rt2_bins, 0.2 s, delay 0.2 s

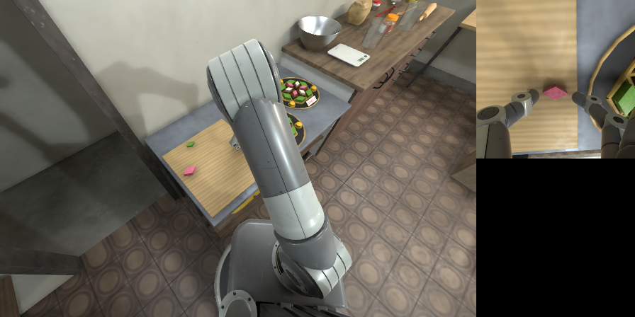R 567 168 46, 0 -1 -100, 61 -79 1, 54, tips 0 -39 176, 30 125 157, 0 38 178, -30 123 158. Camera 9 162 783, 53 4 -84, 7 -100 0

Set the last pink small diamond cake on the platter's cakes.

0 128 128 127 128 128 126 165 128 128 128 128 128 128 128 128 128 128 128 128
